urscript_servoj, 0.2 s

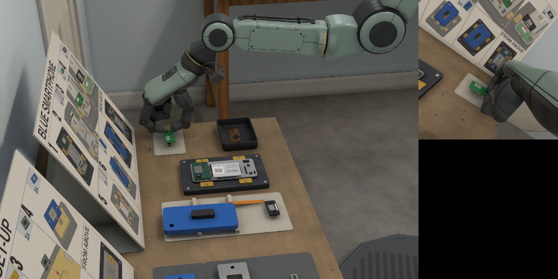R joints -12 18 77 5 -58 -8, 684 157 14, 0 0 -100, 95 31 0, 4, tips 22 38 128, 24 71 130, 8 52 81, -13 50 72. Torso joints 713. Base. Camera 336 1304 756, 18 -82 -54, -98 -20 -2
servoj([-0.2012, 0.3120, 1.3409, 0.0809, -1.0115, -0.1397])
rq_move(246)
set_thumb([0.022, 0.038, 0.128])
set_index([0.024, 0.071, 0.130])
set_middle([0.008, 0.052, 0.081])
set_ring([-0.013, 0.050, 0.072])
set_torso([0.713])
set_base([0.000, 0.000, 0.0000])

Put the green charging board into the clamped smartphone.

servoj([-0.1999, 0.3146, 1.3459, 0.0815, -1.0200, -0.1403])
rq_move(255)
set_thumb([0.022, 0.041, 0.127])
set_index([0.024, 0.068, 0.129])
set_middle([0.008, 0.053, 0.079])
